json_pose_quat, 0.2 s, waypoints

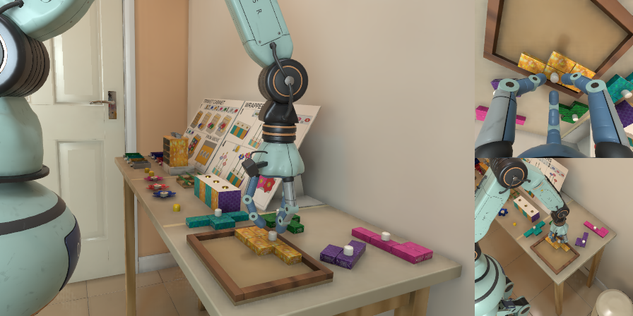R 403 -98 59, 0 0 -100, 0 100 0, 29, tips 0 -23 146, 19 11 147, -20 11 147. Base. Camera 82 -620 285, 41 89 -18, 91 -41 4
{"arm": {"position": [0.403, -0.098, 0.059], "rotation": [0.002, -0.001, 1.000, 0.001], "gripper": 0.029, "thumb": [0.000, -0.023, 0.146], "index": [0.019, 0.011, 0.147], "middle": [-0.020, 0.011, 0.147]}, "base": [0.000, 0.000, 0.000]}

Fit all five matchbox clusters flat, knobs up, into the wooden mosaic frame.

{"arm": {"position": [0.402, -0.097, 0.055], "thumb": [0.000, -0.023, 0.147], "index": [0.020, 0.011, 0.147], "middle": [-0.020, 0.012, 0.147]}}
